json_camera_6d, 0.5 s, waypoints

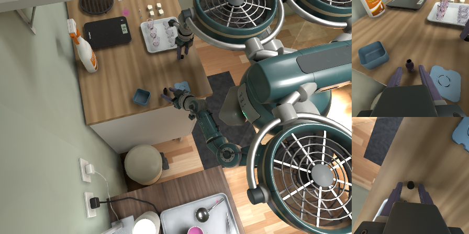R 33 -310 1107, -5 34 94, -75 61 -26, 38. L -39 -112 1033, -55 -32 77, 73 -63 27, 40. Camera 954, 5 -35 -94
{"right": {"position": [0.033, -0.310, 1.107], "rotation": [0.658, 0.717, -0.229, -0.752, 0.607, -0.257], "gripper": 0.038}, "left": {"position": [-0.039, -0.112, 1.033], "rotation": [-0.400, -0.710, -0.580, 0.731, -0.628, 0.266], "gripper": 0.040}}

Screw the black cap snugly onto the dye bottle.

{"right": {"position": [0.033, -0.307, 1.115], "rotation": [0.658, 0.718, -0.228, -0.752, 0.606, -0.259], "gripper": 0.000}, "left": {"position": [-0.044, -0.115, 1.039], "rotation": [-0.397, -0.710, -0.582, 0.726, -0.631, 0.275], "gripper": 0.000}}
